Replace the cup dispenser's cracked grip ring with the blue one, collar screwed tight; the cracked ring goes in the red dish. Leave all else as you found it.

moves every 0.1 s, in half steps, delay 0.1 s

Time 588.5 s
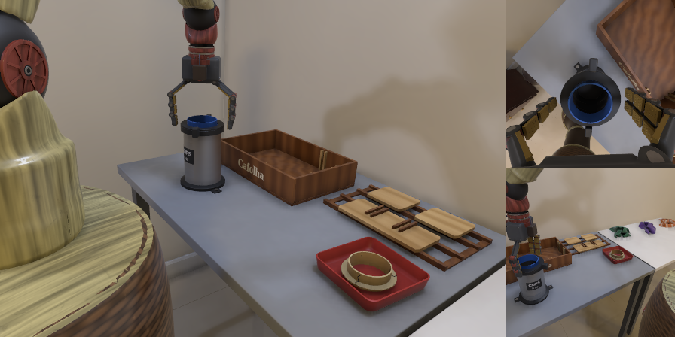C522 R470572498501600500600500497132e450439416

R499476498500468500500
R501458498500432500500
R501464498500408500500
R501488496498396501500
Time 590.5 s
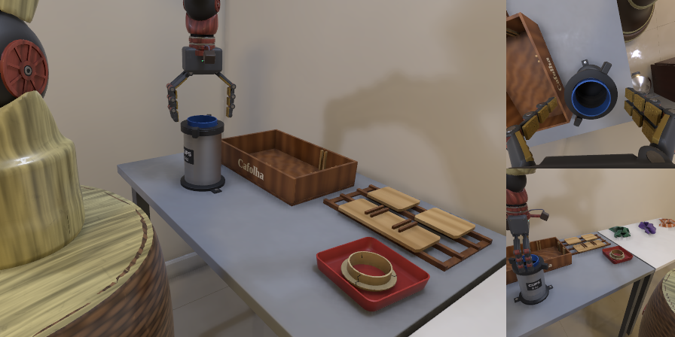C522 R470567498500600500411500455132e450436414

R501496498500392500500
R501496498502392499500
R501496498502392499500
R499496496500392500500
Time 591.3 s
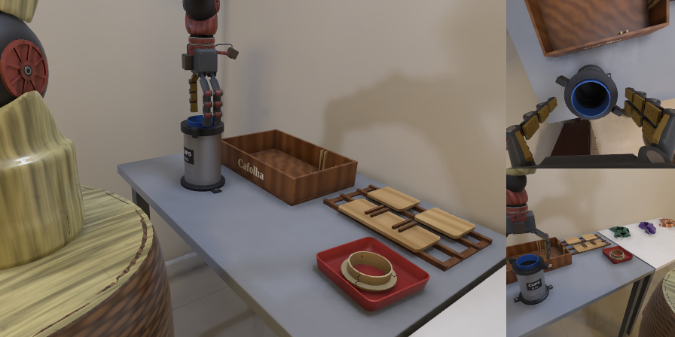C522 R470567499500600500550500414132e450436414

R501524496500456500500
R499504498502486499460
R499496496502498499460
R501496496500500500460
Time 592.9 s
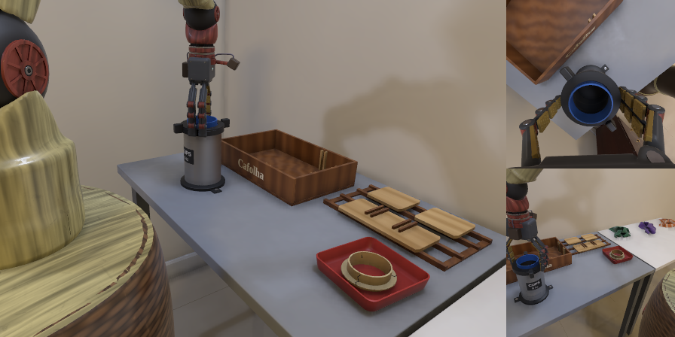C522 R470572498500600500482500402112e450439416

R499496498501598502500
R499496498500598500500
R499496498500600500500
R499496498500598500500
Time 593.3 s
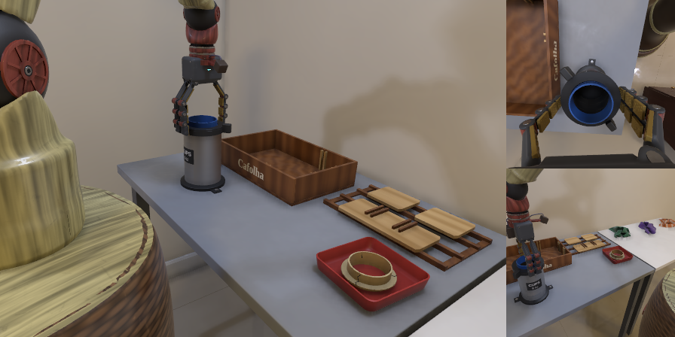C522 R470572498500600500420500440112e451439416

R499496498500598500500
R499496498500598500500
R499496498500598500500
R499496498500598500500
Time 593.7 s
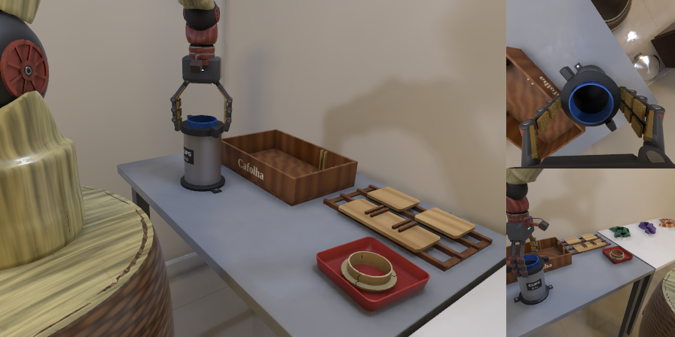C522 R470572498500600500401500511112e451439416

R499496498500600500500
R499498498500598500500
R499498498500586500500
R501498498500572500500
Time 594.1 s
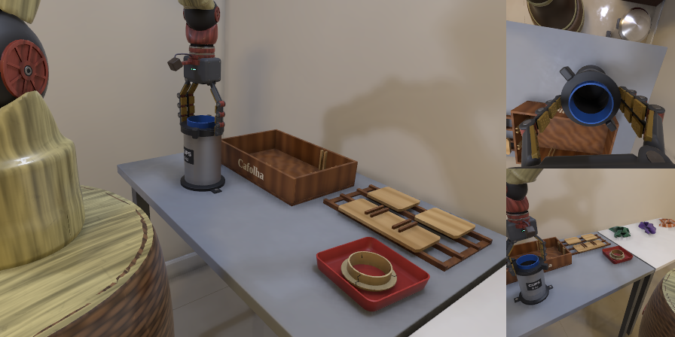C522 R470572498500600499433500574112e451439416

R501498498500558500500
R501496498500546500500
R501496498500536500500
R502496499500532500500
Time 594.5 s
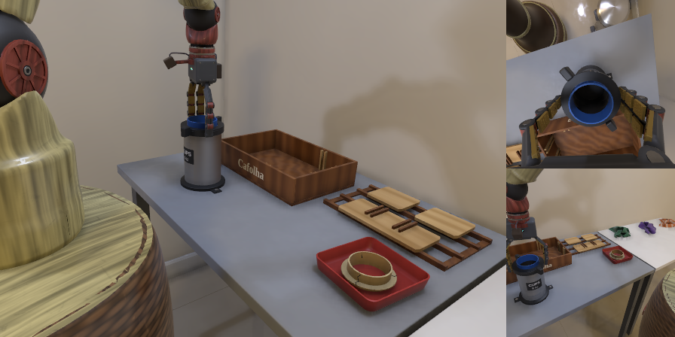C522 R469572498500600500465500594112e451439416

R502496499500524500500
hold
hold
R506498500502510499519
hold
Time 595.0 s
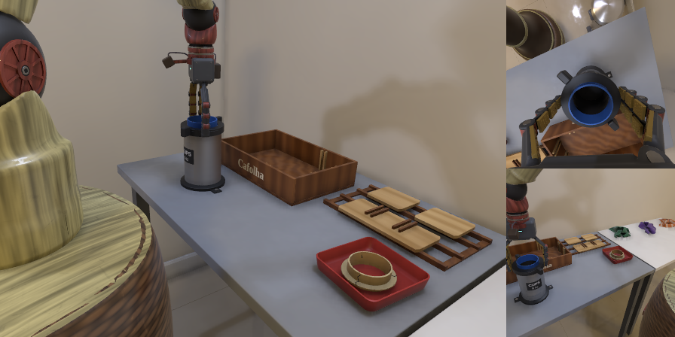C522 R469572498500600499473501596112e451439417

hold
hold
R504496499
hold
hold
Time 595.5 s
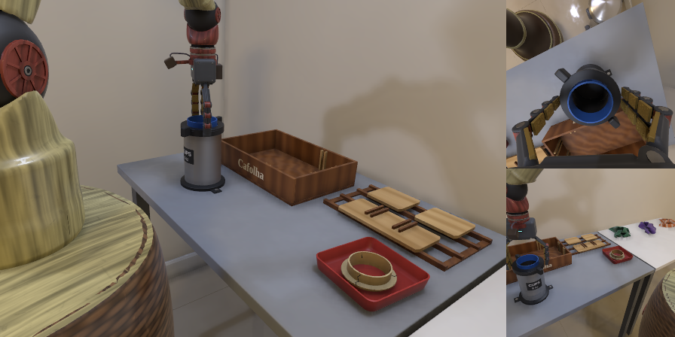C522 R470572499500600500476500597125e451439416

hold
R501494496
R501478498
R501454498
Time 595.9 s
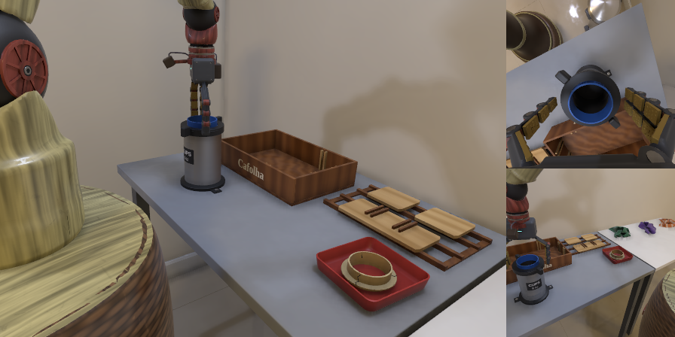C522 R469572498500600500477500597131e451439416

R500422492
R497404482
R491404465
R489418449
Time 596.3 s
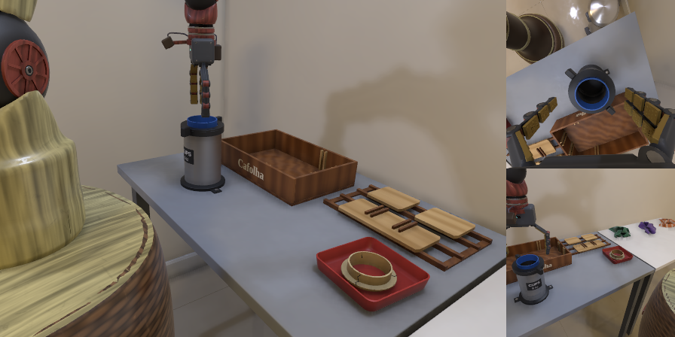C522 R469558497500600500477500597131e449432409

R489442451
R493464464
R497486482
R500494494
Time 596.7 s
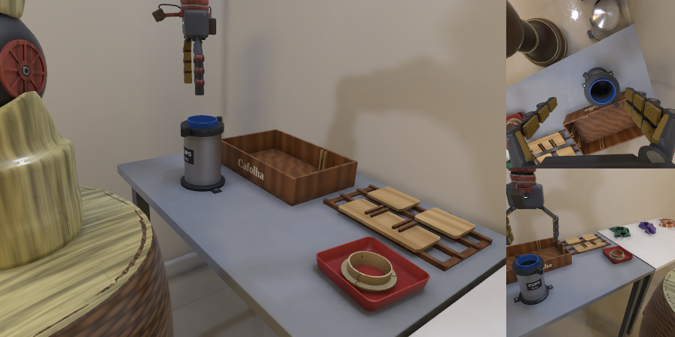C522 R467545488501600501477499597131e446424398

hold
hold
hold
hold
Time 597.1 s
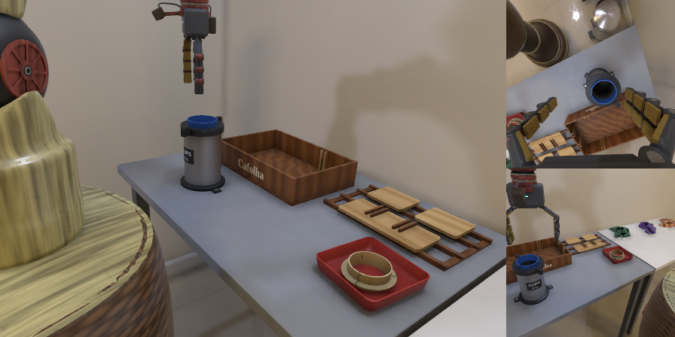C522 R467545488500600500477500597131e446423398

hold
hold
hold
hold
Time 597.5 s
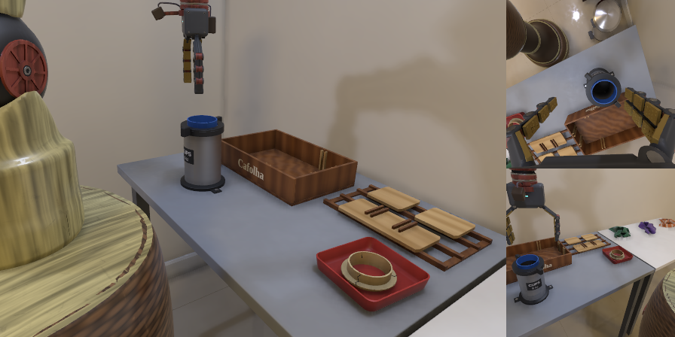C522 R467545487500600500477500597131e446423398

hold
hold
hold
hold
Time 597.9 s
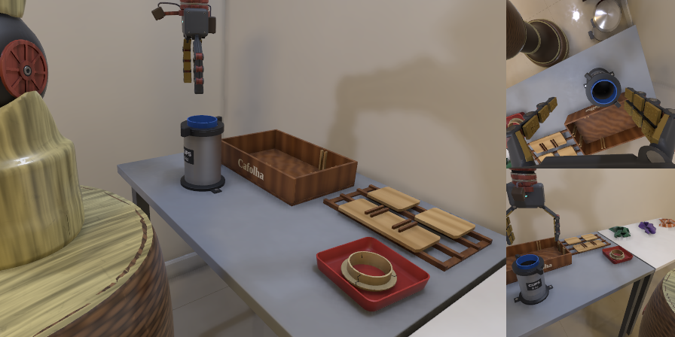C522 R467545487500600500477500597131e446423398

done
